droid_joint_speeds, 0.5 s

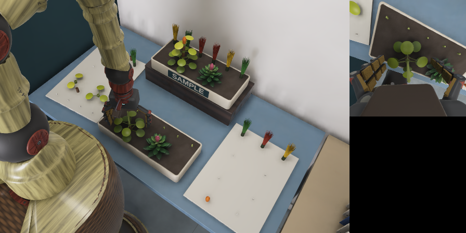R joints -9 7 65 100 -11 7 -7, 381 49 102, 1 -2 -100, 45 -89 3, 130. Torso joints 380. Base. Camera -54 -436 1053, 48 32 -82, 58 -81 3

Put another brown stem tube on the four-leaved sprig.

[-0.09, -0.03, -0.23, 0.06, 0.20, 0.20, -0.12, 0.32, 0.000, 0.000, 0.000, 0.000]
